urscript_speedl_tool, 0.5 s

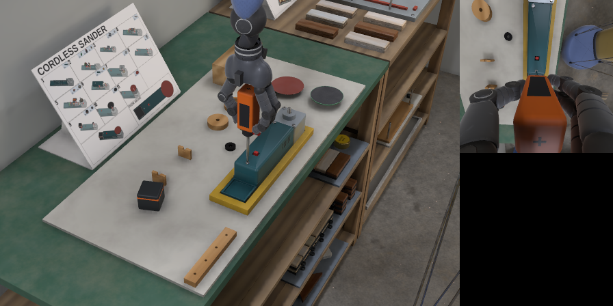R 38 939 1276, 1 100 0, 86 -1 -51, 35, tips 0 -28 175, 15 29 178, -15 30 177. Base. Camera 1158, 0 63 77, 100 0 0

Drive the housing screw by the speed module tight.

speedl(in_tool([0.001, -0.001, 0.001, 0.00, 0.00, 0.00]), a=5)
rq_move(221)
set_thumb([0.000, 0.000, 0.000])
set_index([0.000, 0.000, 0.000])
set_middle([0.000, 0.000, 0.000])
set_base([0.000, 0.000, 0.000])
